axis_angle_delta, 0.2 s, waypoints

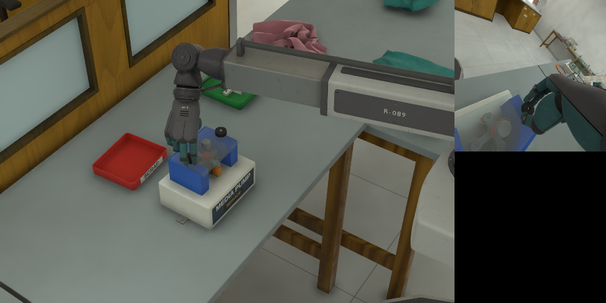R 662 225 182, 1 -1 -100, -44 90 -1, 20, tips 15 31 121, 25 64 122, 6 67 123, -8 29 64, -17 31 57. Base. Camera -139 1199 1337, 43 -60 -67, -82 -57 -2

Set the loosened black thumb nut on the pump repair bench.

position: 0.2 0.1 0.3; rotation: 0.01 0.02 1.00 25.4; gripper: 0.5; thumb: 0.0 2.4 -1.0; index: -0.3 -1.1 -0.3; middle: 0.0 -1.8 -0.7; ring: 0.0 0.0 -0.1; little: 0.1 0.0 0.1
base: 0.0 0.0 0.0
